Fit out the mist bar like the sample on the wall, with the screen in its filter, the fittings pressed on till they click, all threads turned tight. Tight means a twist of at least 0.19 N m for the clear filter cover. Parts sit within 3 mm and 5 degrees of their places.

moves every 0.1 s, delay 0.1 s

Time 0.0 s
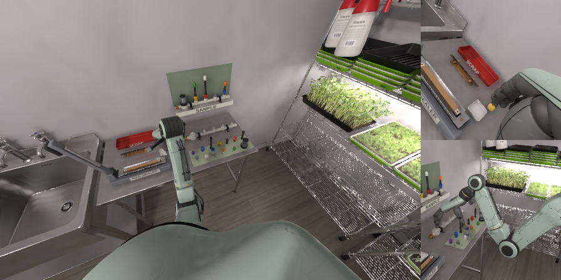C548 R445641362500600500435500576115t519487648i527625649m505626650r484626645e481652293 E459548

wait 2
Ri501500500m501500500r500488501
Ri502500500m502500500r500451492
Ri503500500m502500500r502430465
Rm502500500r503440438
Rr504472445
hold
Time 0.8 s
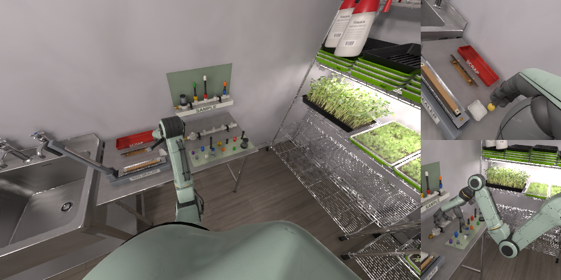C548 R445641362500600500436500576115t519487647i530625649m507626650r485554611e481653293 E459548

Rr500500491
hold
B500500498
B500500494
B500500488
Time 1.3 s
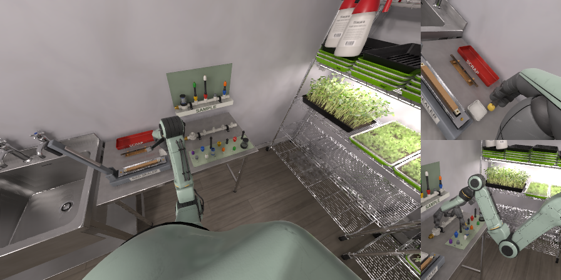C548 R445641362500600500435500576115t519487647i530625649m508626650r487548580e481653293 E459548

B500500482
B500500477
R501500500 B500500471
B500500466
B500500461
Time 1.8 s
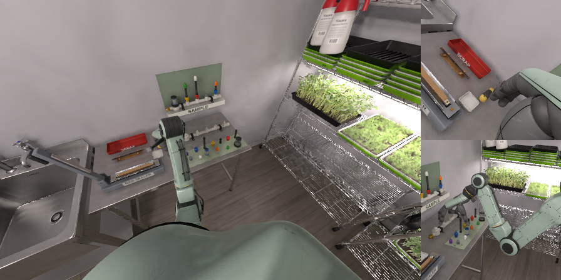C548 R445641362500600500435500576115t519487647i530625649m508626650r487548580e481653293 E459548

B500500457
R501500501 B500500452
B500500448
B500500444
B500500441
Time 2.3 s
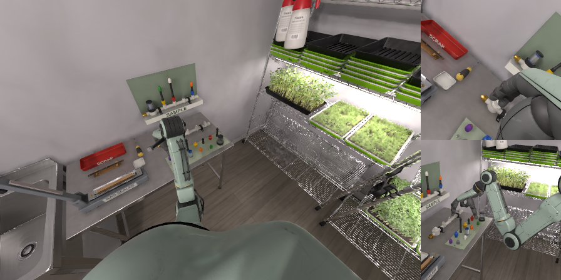C548 R446641362500600500435500576115t519487647i530625649m508626650r487548580e483652293 E459548

B500500438
B500500436
B500500434
B500500432
B500500431
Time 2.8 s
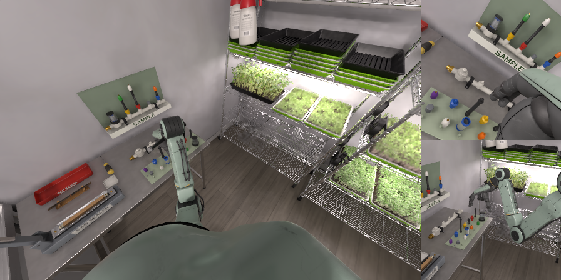C548 R446641362500600500435500576115t519487647i530625649m508626650r487548580e483652293 E459548

B500500431
B500500431
B500500431
B500500432
B500500434
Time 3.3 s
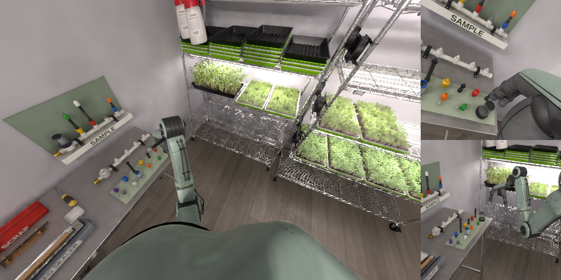C548 R446641362500600500435500576115t519487647i530625649m508626650r487548580e481652293 E459548

B500500436
B500500438
B500500441
B500500444
B500500448
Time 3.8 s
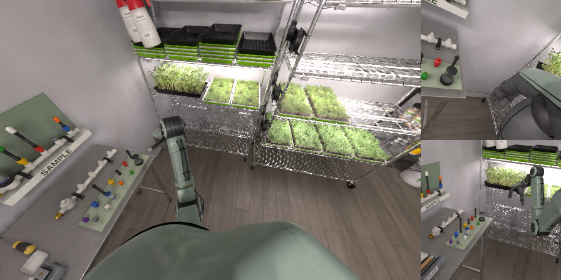C548 R446641362500600500435500576115t519487647i530625649m508626650r487548580e483652293 E459548

B500500452
B500500456
B500500461
B500500466
R499500499 B500500471
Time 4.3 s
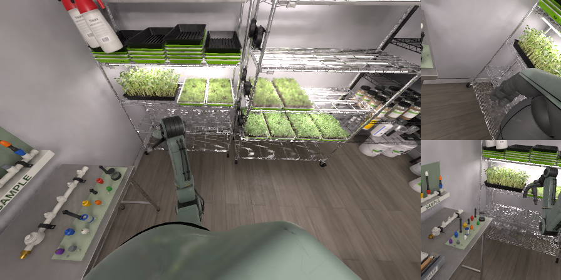C548 R446641362500600500435500576115t519487647i530625649m508626650r487548580e482652293 E459548

B500500476
B500500482
R499500500 B500500488
B500500494
B503500501
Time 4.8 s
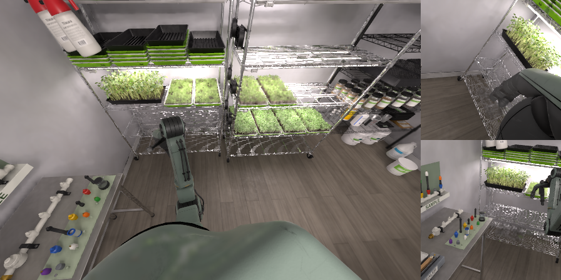C548 R445641362500600500435499576115t519487647i530625649m508626650r487548580e481653293 E459548

B511500512
R499500500 B522501526
B534501538
R495502502 B543502546
B549502553
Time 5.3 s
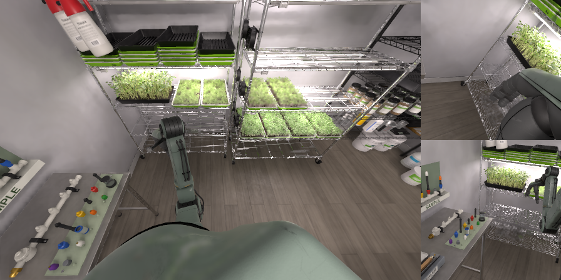C548 R445640362499600501436499576115t519487647i530625649m508626650r487548580e477653295 E459548

B553503557
B554503558
B551503555
B546502549
B539502541
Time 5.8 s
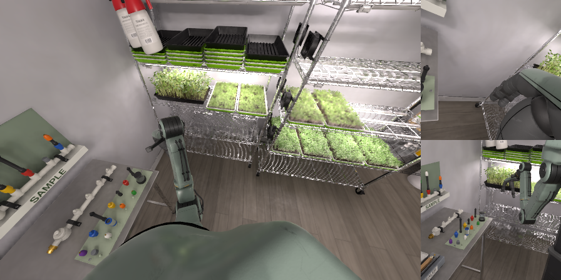C548 R445641362500600500435500576115t519487647i530625649m508626650r487548580e481652292 E459548

B529501532
B518501520
R503498498
hold
R503499499
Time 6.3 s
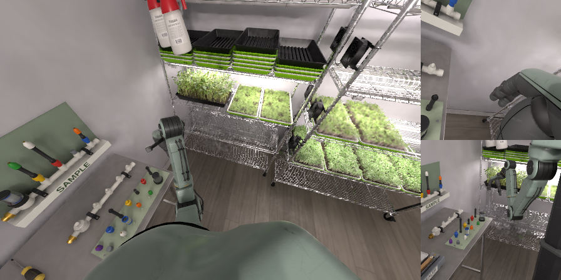C548 R445641362500600500435500576115t519487647i530625649m508626650r487548580e482652292 E459548

hold
R499501501
hold
hold
hold
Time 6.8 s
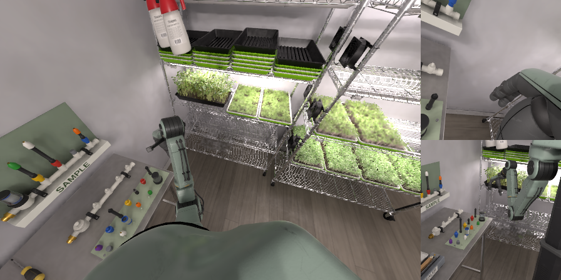C548 R445641362500600500435500576115t519487647i530625649m508626650r487548580e482652292 E459548

E503500
E518501
E546502
E579503
E610504
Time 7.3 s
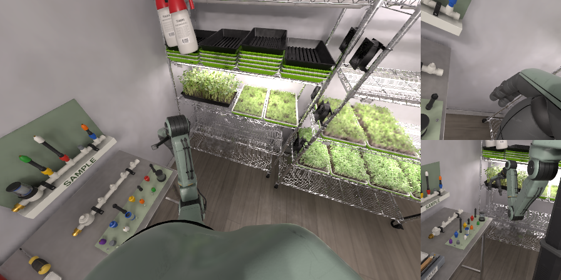C549 R455640366500600500441500581115t519487647i530625649m508626650r487548580e486652294 E464549

E632505
E644506
E643506
E629505
E604504
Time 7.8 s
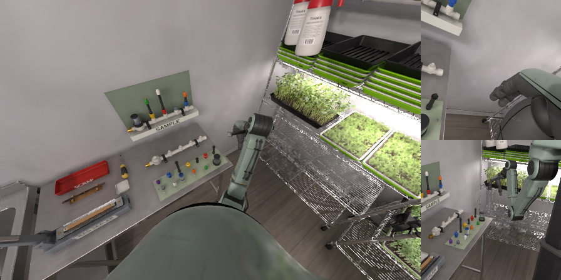C550 R550640366500600500505500600115t519487647i530625649m508626650r487548580e528652291 E503550

E570503
hold
hold
hold
hold
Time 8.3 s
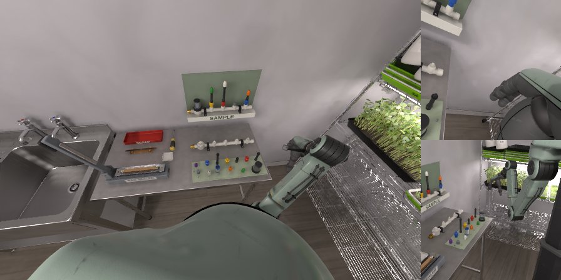C551 R596640338500600500542500591115t519487647i530625649m508626650r487548580e548652277 E525551

hold
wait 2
R485507502500503500500t500503501i500494501m500497500
R470514505500507500500t500507501i500491501m500493500
R460518507500508500500t500510501i500489500m500490500
R456520508500508500500t500511500i500490500m500489500
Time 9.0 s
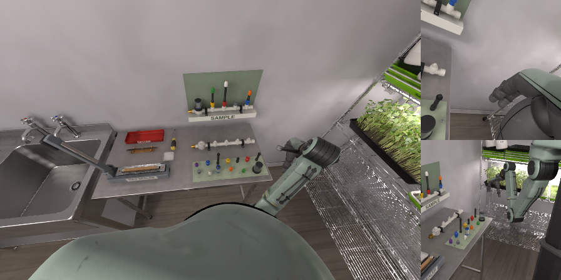C551 R590643339500600501547499588112t520490648i530619650m508623650r487548580e542655276 E525551

R455521508500508500500t500510500i500490500m500489500
R456521507500508500500t500510500i500489500m500489500
R456521507500508500500t500510500i500489500m500489500
R456521508500508501500t500511500i500489500m500489500
R455521508500508501500t500511500i500489500m500489500
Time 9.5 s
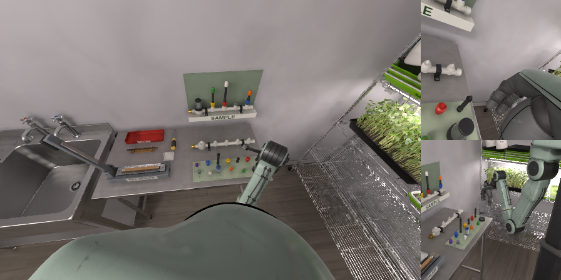C551 R567654343501600501561499579078t520507649i530602650m508605650r487548580e522662269 E525551

R456521507500508500500t500510500i500490500m500489500
R456521507500508500500t500510500i500495500m500494500
R456521508500507501500t500507500i500497500m500495500
R456521508500507501500t500503500m500496500
R456521508500508501500t500499500m500499500
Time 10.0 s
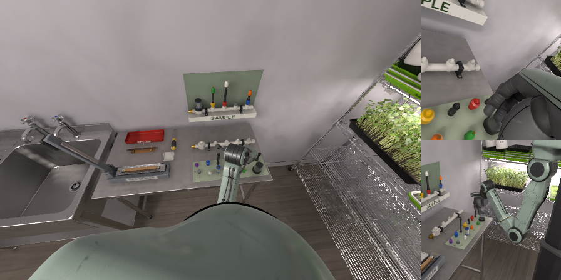C551 R540667348501600500573499568048t520523649i530589650m508591650r487548580e509665259 E525551

R456521507500508501500t500506499i500496499m500497499r500500498
R457520507500508501500t500501500i500499500m500499500r500500499
R463517506500508500500t500504500i500498500m500497500
R472513505500507500500t500499500i500502500m500500501r500500501
R484507503500504501500t500499500m500501500
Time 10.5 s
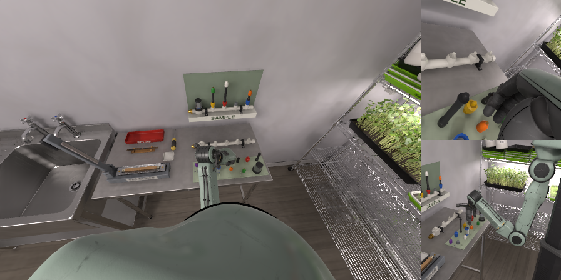C551 R518677352501600500583499556042t520525649i530587650m508587650r487548579e505665259 E525551

hold
hold
hold
R501514499t500502500i500499500m500498500
R501528499t500505500i500496500m500495500
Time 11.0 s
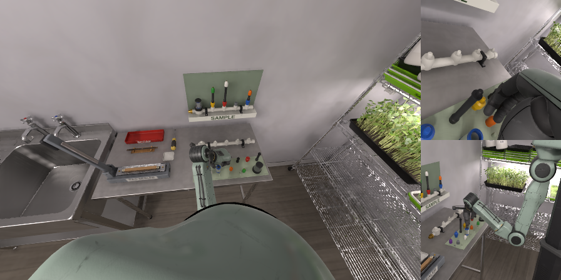C551 R515678352500600500584499554045t520524649i530588650m508589650r487548580e504665260 E525551

R501530499t500508500i500493500m500492500
R501524500t500510500i500490500m500490500
R501514500t500510500i500489500m500489500
Rt500510500i500489500m500490500
Rt500502500i500499500m500499500r500500499
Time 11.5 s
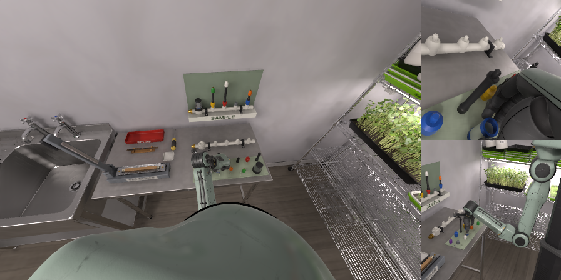C551 R516691352500600500584500554023t520535649i530578650m508577650r487548580e506666253 E525551

R500500500t501504498i500500499m500500499r500500497
Rt502508497i499498498m500499498r500500496
hold
R500499500500499500500t501507499i499493499m500496499r500500496
R500492500500492500500
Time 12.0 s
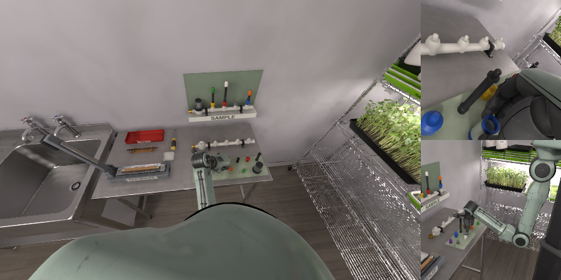C551 R516691352500600500584500554018t520539648i530578650m508573649r487548576e506666253 E525551

R500485500500485500500t500504499i500495499m500499500r500500497
R500478500500482500500r500501497
R500474500500482500500t501507498i499495499r500501497
R500473500500482500500t501508498m500498499r500501497
R500473500500481500500i499495498r500501497
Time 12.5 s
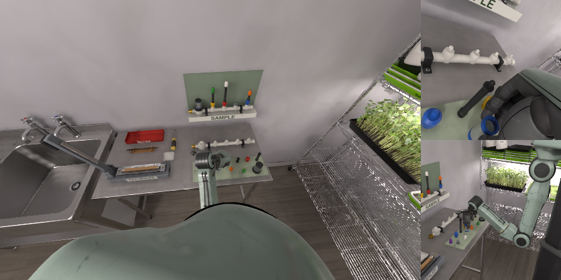C551 R516682352500600500568500573018t519538648i531577650m508573649r487549571e506666252 E525551

R500472500500481500500t501509498i499493498m500497499
R500472500500482500500r500501498
R500472501500482500500r499502499
R500472502500482500500
R499473505500482501500
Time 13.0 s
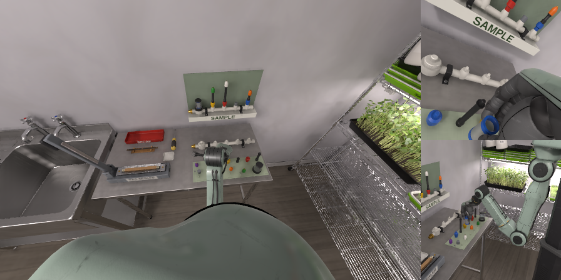C551 R515667352501600500538499593017t519538648i531577650m508572649r487551568e507666257 E525551

R498475509499482501500
R498478514499482500500
R496483520500481500500
R495489524500481500500
R495494526500482500500
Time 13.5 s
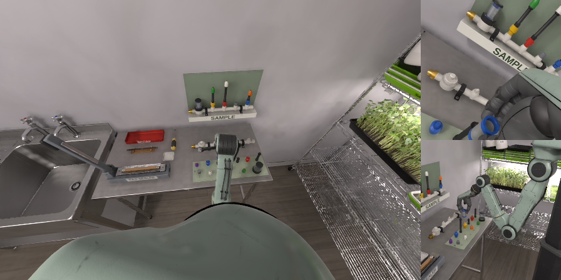C551 R514654358500600500503500600017t519538648i531577650m508572649r486552568e511662273 E525551

R494497526500483501500
R493499526500485501500
R491501526501498500500
R490502526501511500500
R487501525501518500500
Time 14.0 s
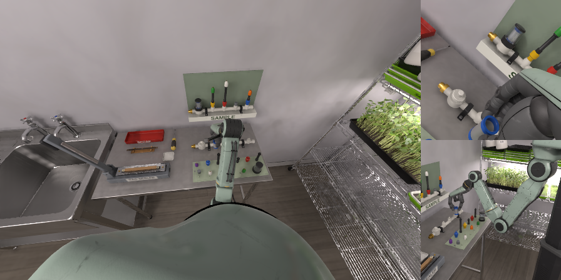C551 R510653373500600499479501598017t519538648i531577650m508572649r486552568e513657286 E525551

R486501524501520500500
R484501523501520500500t502509498
R483501522501519500500
R482501520501519500500
R480501520501519500500
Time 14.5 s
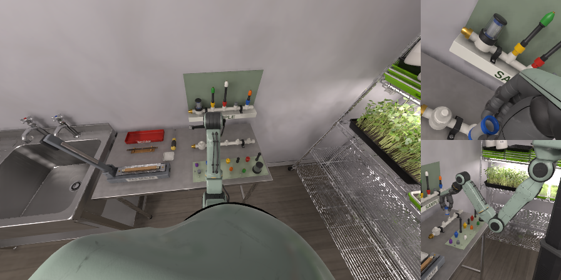C551 R503654386500600499513501599017t520538648i531577650m508572649r486552568e506654292 E525551

R479504519501519500500
R480507518501518499500
R482511516500518499500
R485516513500519500500
R488521510501519500500
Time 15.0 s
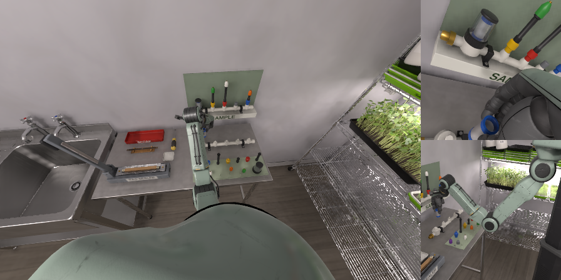C551 R491658397500600499550500587017t520538648i531577650m508572649r486552568e495649300 E525551

R492524507501518500500
R496524504500518500500
R498522502500518500500
R499518500501518500500
R500514500501517500500
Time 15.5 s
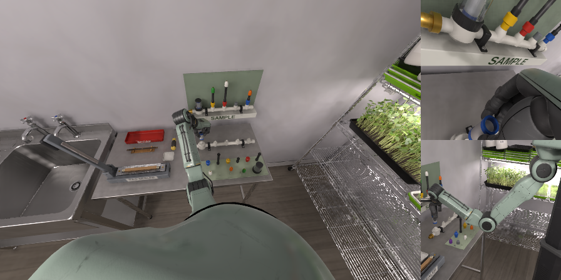C551 R488669400500600500575500567017t520538648i531577650m508572649r486552568e491647301 E525551

R500508500500510500500
hold
Rt502507498m500499500
R501499499500500500500t502505499m500500501
Ri499494498
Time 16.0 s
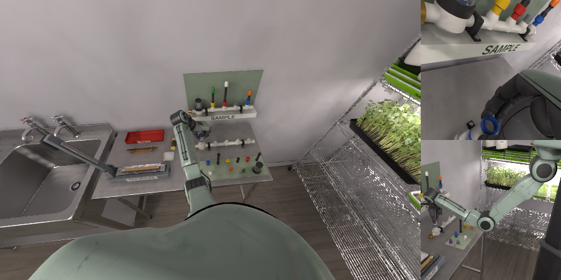C551 R488673400500600500584500554017t520538648i531577650m508572649r486552568e489646303 E525551

R499504498m500499500
R499508497
R499509497
R500509499
R500509499t501507498
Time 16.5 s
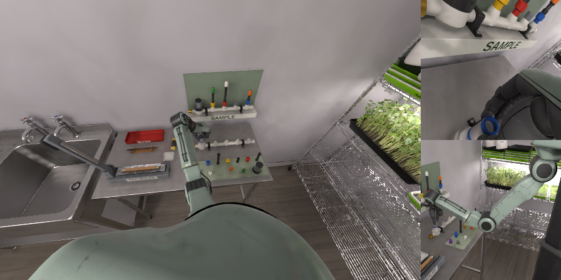C551 R488676399500600500584500554018t520537649i530576650m508572650r486552568e489647301 E525551

R500509499
R500507499
R500505499
hold
R500501500
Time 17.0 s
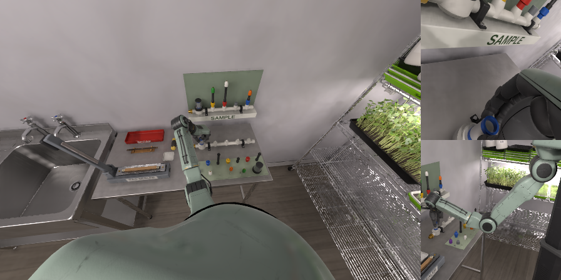C551 R488680398500600500584500554018t520537648i530576650m508572650r486552568e490648300 E525551

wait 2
Rt500505499i499496499
Rt500502500i500498500
Rt500499500i500501500m500501500
hold
Rt500499500i500501500m500502500
Rt500499500i500501500
Rt500497500i500503500m500503500
Rt500493500i500507500m500509500r500498503
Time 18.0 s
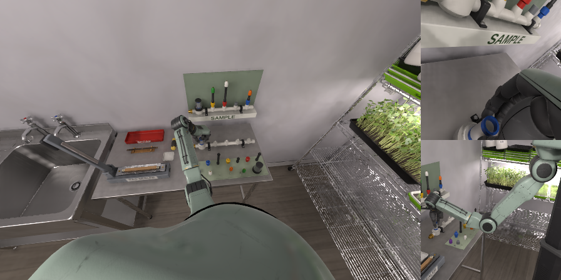C551 R488680398500600500584500554023t520535649i531579650m508575650r486552568e490648300 E525551

Rt500490500i500510500m500512500r501497507
Rt500489500i500511500m500513500r501497508
Rt500489500i500511500m500512500r500499507
Rt500492500m500509500r500500505
hold
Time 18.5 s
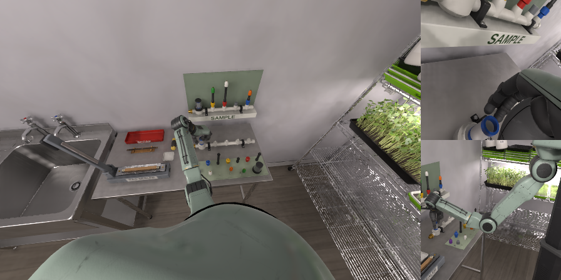C551 R488680398500600500584500554052t520521649i531593650m508591650r486549577e490648300 E525551

Ri500501500r500500502
Rt500499500i500499500
hold
R503500499500499500500
R516499495500493500500
R531497491500486500500
R542497488500483500500
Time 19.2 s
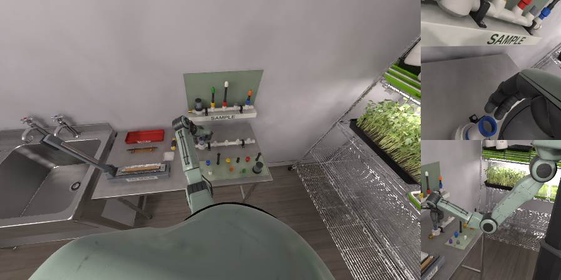C551 R493680397500600500580500560058t520518649i531594650m508595650r486549579e494651295 E525551

R547497486500482500500
R548497485500482500500
R547496485500483500500
R547496484500483500500
R547497483500483500500
